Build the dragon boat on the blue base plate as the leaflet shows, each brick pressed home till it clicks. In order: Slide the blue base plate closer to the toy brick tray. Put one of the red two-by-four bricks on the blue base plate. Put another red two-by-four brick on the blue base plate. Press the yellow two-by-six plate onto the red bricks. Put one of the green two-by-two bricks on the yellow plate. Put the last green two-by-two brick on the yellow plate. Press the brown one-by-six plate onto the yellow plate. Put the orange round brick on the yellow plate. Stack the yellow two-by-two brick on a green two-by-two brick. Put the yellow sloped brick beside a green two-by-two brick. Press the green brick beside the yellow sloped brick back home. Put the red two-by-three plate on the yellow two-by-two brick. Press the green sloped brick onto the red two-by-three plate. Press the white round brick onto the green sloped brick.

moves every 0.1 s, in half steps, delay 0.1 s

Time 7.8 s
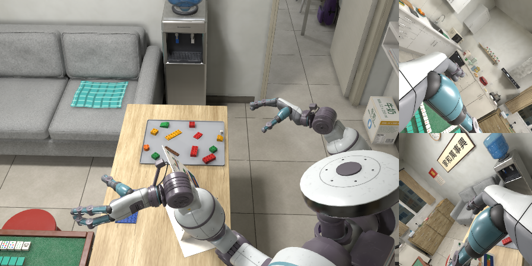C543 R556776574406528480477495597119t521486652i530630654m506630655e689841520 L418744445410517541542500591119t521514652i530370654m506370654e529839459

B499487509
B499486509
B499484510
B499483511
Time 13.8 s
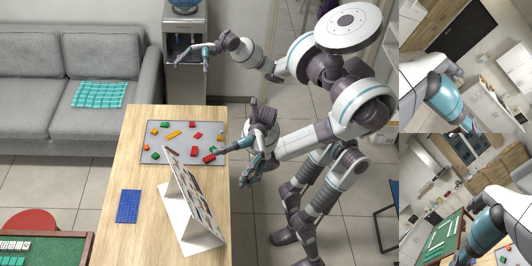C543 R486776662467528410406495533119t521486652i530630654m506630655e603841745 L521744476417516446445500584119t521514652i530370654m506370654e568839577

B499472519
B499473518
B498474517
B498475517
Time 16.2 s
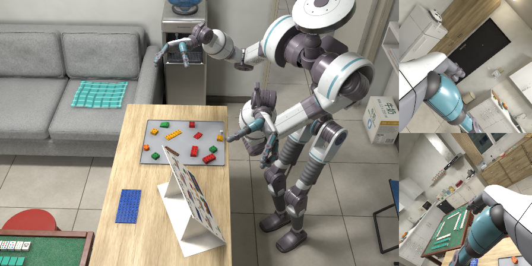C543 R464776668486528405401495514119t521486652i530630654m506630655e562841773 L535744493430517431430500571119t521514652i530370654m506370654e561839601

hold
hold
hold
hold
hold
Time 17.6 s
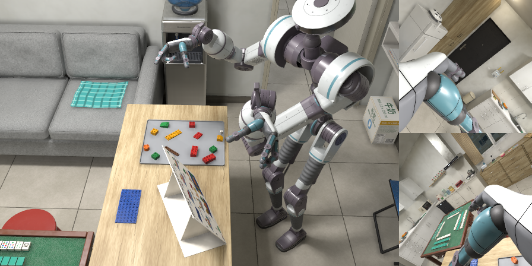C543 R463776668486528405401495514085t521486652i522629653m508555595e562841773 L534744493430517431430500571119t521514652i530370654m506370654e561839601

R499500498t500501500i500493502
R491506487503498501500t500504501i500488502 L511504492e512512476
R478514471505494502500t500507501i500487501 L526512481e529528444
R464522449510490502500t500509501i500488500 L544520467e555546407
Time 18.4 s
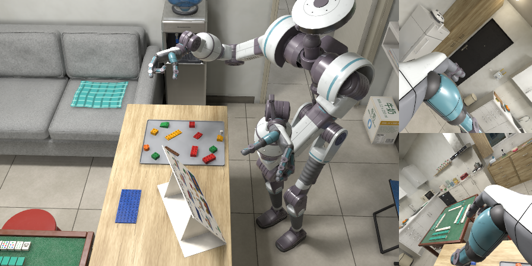C543 R450785649497539408400492500057t522504653i522608654m509555593e542830773 L552751481430516430429500571119t521514652i530370654m506370654e585854567

R440538418516486505500t500509500i500489500m500500498 L579534449e651532376
R440534418514486504500t500502500i500499500m500499500e417470456 L581532448e646524404
R440536418515486503500t500503500m500500501e421482440 L578534447e616520449
R439536419516486505500 L576530448e586520483
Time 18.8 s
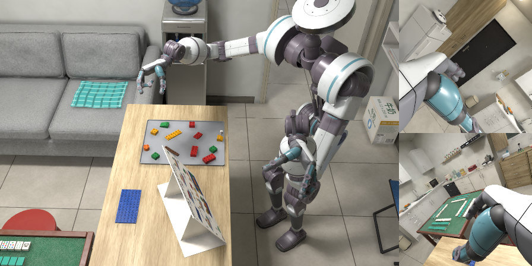C543 R437793631506550413401489487050t522509653i522604654m509554593e523823764 L569758469430516431430500571119t521514652i530370654m506370654e615860548

R438538418516484505500 L577532450e574520499
R440540417515484503500 L577532450e570520503
R442538417514486504500 L578532447e569518506
R444542417514486506500 L575534449e566516508
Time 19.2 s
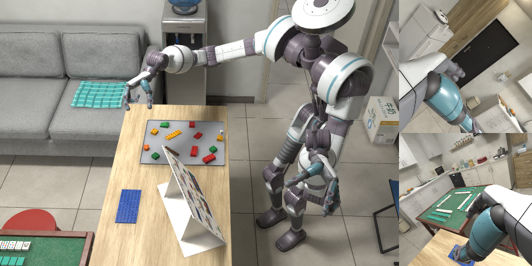C543 R424802614515559421404489473050t522509653i522606654m509555593e508822746 L586765458429516431430500571119t521514652i530370654m506370654e631864548

R446546416516484505500 L570530453e561512508
R448550419516484505500 L556522465
R447554422514486506500 L539516475
R450560423514486504500 L522510486
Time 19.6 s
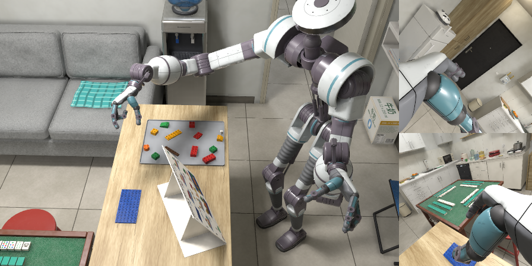C543 R413813597522569431409490460050t522509653i522606654m509555593e498821725 L598770450429516431430500572119t521514652i530370654m506370654e642867550

R453564425515486503500
R458572430516486505500
R465578435516486505500
R473586444514486506500
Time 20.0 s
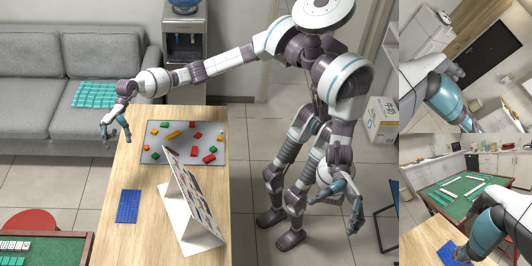C543 R404829582528577442414493449050t522509653i522606654m509555593e492819704 L599771449430516431430500571119t521514652i530370654m506370654e642867550

R480592454514484506500 L500500500
R491602466516484505500
R501604477516486505500
R508604485516486505500
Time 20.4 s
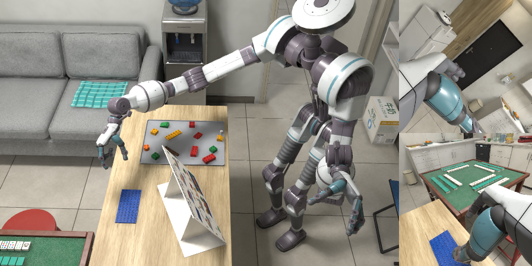C543 R401851575532583455421497438050t522509653i522606654m509555593e491819689 L599771449430516431430500571119t521514652i530370654m506370654e642867550

R510602485514486506500
R514596484512490505500
R519592481506494503500
R519574481e514516479
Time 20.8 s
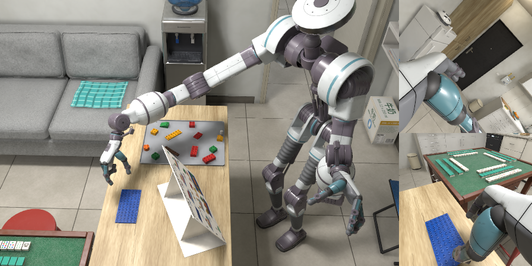C543 R404872572533588465427500432050t522509653i522606654m509555593e494822680 L599771449430516431430500571119t521514652i530370654m506370654e642867550

R515550485e510512488
R509524491e505506493
Re503506496
hold
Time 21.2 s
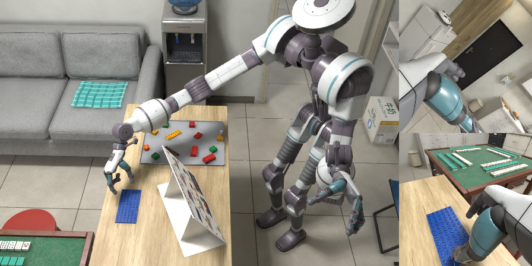C543 R406880569533588465427500432050t522509653i522606654m509555593e495824678 L599771449430516431430500571119t521514652i530370654m506370654e642867550

R500500500
hold
R509508495
R518516488
R527528483
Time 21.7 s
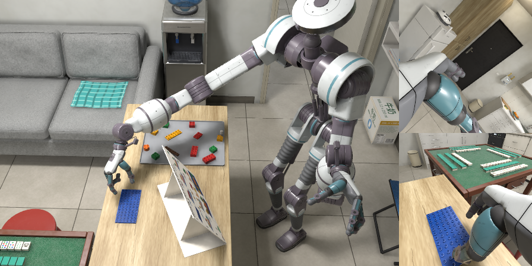C543 R408881569533588465427500432050t522509653i522606654m509555593e496825678 L599771449430516431430500571119t521514652i530370654m506370654e642867550

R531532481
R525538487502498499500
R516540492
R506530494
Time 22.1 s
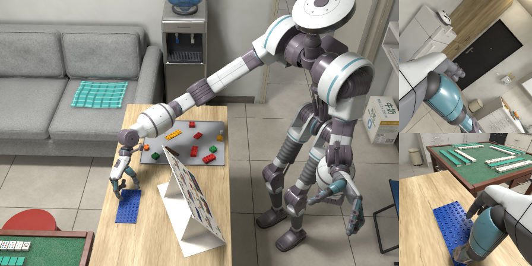C543 R413888566533588466427500431050t522509653i522606654m509555593e499829677 L599771449430516431430500571119t521514652i530370654m506370654e642867550

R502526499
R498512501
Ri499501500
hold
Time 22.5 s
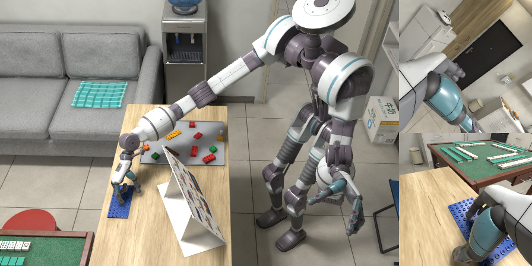C543 R414892565533588465427500431050t522509653i522605654m509555593e500829675 L599771449430516431430500571119t521514652i530370654m506370654e642867550

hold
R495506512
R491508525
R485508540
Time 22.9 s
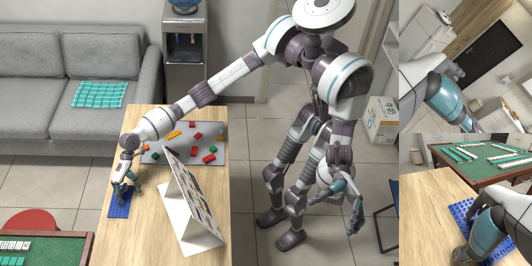C543 R413892566533588465427500431051t522509653i522607654m509555593e499830677 L599771449430516431430500571119t521514652i530370654m506370654e642867550

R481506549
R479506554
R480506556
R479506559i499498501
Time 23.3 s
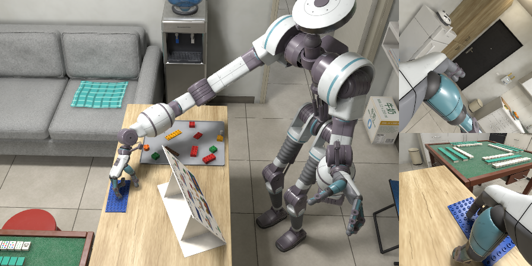C543 R409893577533588465427500431051t522509653i521607654m509555593e499830683 L599771449430516431430500571119t521514652i530370654m506370654e643867550

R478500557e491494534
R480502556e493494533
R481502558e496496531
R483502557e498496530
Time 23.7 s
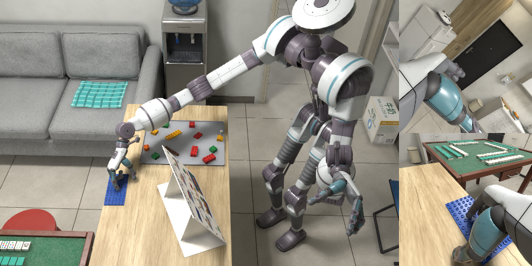C543 R405893589533588465428500431051t522509653i521606655m509555593e498829690 L599771449430516431430500571119t521514652i530370654m506370654e642867550

R485502558i500499499e500498534
R490502558e501500536
R491502559e502500538
R493500558e504500537
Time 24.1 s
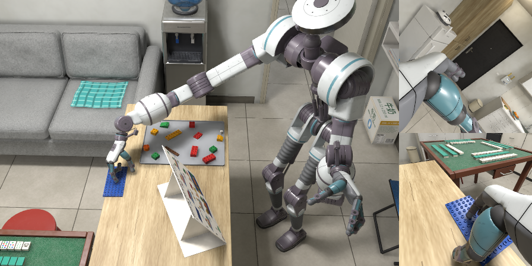C543 R402893601533588465427500431050t522509653i521606654m509555593e498829698 L599771449430516431430500571119t521514652i530370654m506370654e642867550

R494500560e505500538
R497502558i499500500e506502540
R500502559e507502544
R502500558e509502543
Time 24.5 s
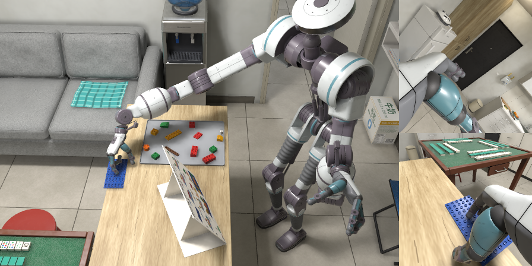C543 R401893614533588465427500431051t522509653i521606654m509555593e499830707 L599771449430516431430500571119t521514652i530370654m506370654e642867550

R500500559e510500540
R501502556499502498500e509500538
R502502558i501500500
R502500558
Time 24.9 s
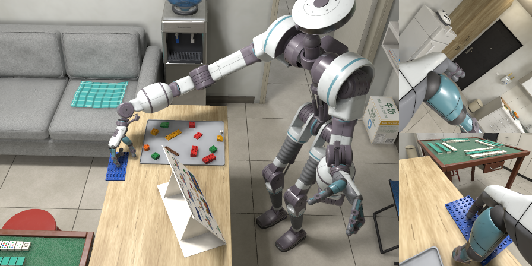C543 R401893627533588465427500432051t522509653i521606654m509555593e501830716 L599771449430516431430500571119t521514652i530370654m506370654e642867550

R502500558
R502500558
R500500559
R501502556
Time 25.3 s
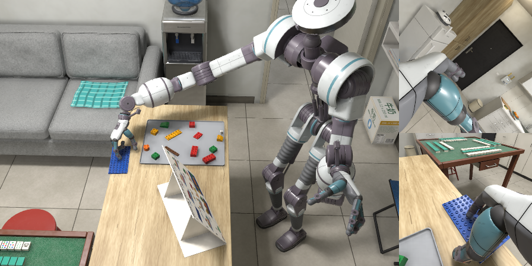C543 R401893640533588465427500432051t522509653i522606654m509555593e504830724 L599771449430516431430500571119t521514652i530370654m506370654e642867550

R501500556
R502500555
R501500552
R500500543
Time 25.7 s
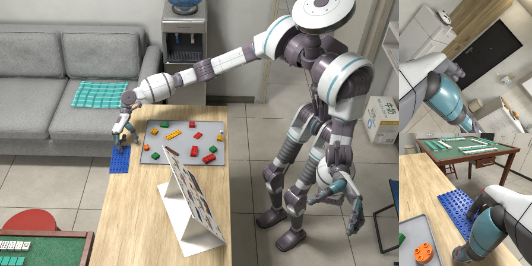C543 R402893652533588465427500432051t522509653i522606654m509555593e506829731 L599771449430516431430500571119t521514652i530370654m506370654e642867550

R501500531
R500500516
R500500504
hold
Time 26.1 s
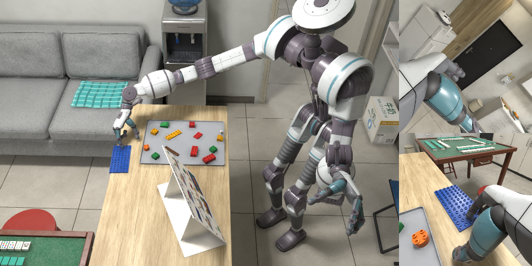C543 R402893658533588465427500432051t522509653i522606654m509555593e506829733 L599771449430516431430500571119t521514652i530370654m506370654e642867550

hold
R497488495
R494478485t500502500i500496497
R487480464t500504498i500493492
R481490444t500505495i501494492
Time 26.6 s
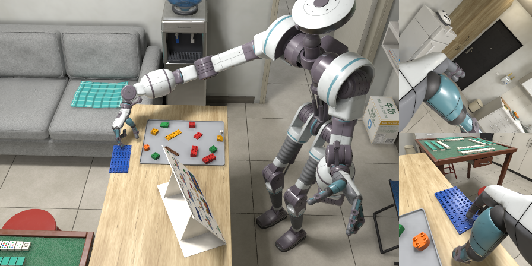C543 R401890656533588465427500432048t522510653i522603652m509555593e505828731 L599771450430516431430500571119t521514652i530370654m506370654e642867550

R477498435t500506492i501496492
R475502436
R479508439t500502495
R481514447t500502498i500499500m500500499
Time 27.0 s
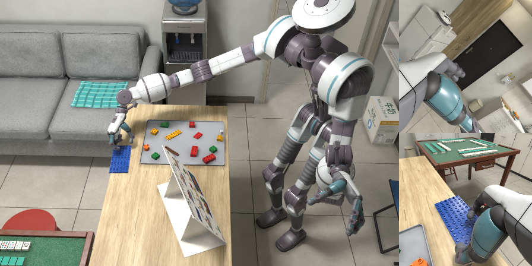C543 R396890642533587465427500432038t522517645i523597643m509555593e499827717 L599771449430516431430500571119t521514652i530370654m506370654e642867550

R487522466t501501497i500501500m500499500
R495526487
R500518500i500501500
hold
